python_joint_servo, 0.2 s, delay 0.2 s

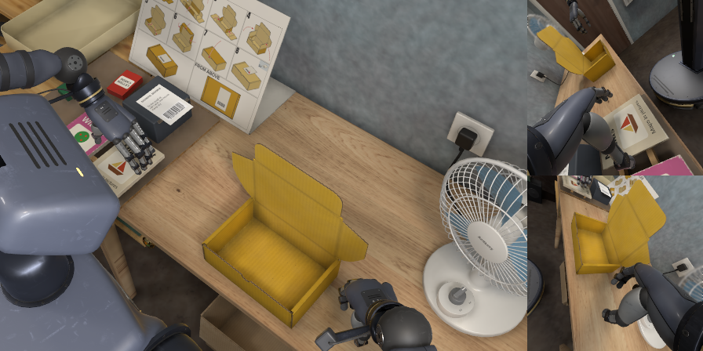R joints 37 84 -52 131 79 -46 -4, 390 -251 144, 0 0 -100, 64 77 0, 50, tips 15 14 124, 23 80 125, 7 79 125, -10 40 66, -21 39 59. L joints 59 81 -81 94 126 -64 -92, 404 381 77, 0 -4 -100, -2 100 -4, 96, tips 15 21 118, 21 -115 119, 4 -115 120, -12 -116 116, -28 -113 96. Torso joints 680. Base. Camera -30 -393 1116, 46 38 -80, 64 -77 1
right.servo_j([0.652, 1.458, -0.916, 2.294, 1.377, -0.795, -0.074])
right.gripper.move(0.050)
right.move_thumb(0.015, 0.014, 0.124)
right.move_index(0.023, 0.080, 0.125)
right.move_middle(0.007, 0.079, 0.125)
right.move_ring(-0.010, 0.040, 0.066)
right.move_little(-0.021, 0.039, 0.059)
left.servo_j([1.024, 1.406, -1.419, 1.645, 2.200, -1.109, -1.610])
left.gripper.move(0.096)
left.move_thumb(0.015, 0.021, 0.118)
left.move_index(0.021, -0.115, 0.119)
left.move_middle(0.004, -0.115, 0.120)
left.move_ring(-0.012, -0.116, 0.116)
left.move_little(-0.028, -0.113, 0.096)
torso.move(0.680)
base.move(0.000, 0.000, 0.000)

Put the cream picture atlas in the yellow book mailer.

right.servo_j([0.651, 1.460, -0.916, 2.295, 1.377, -0.793, -0.074])
right.gripper.move(0.051)
right.move_index(0.023, 0.080, 0.126)
right.move_ring(-0.010, 0.041, 0.066)
left.servo_j([1.020, 1.358, -1.523, 1.580, 2.233, -1.034, -1.700])
left.move_ring(-0.013, -0.116, 0.116)
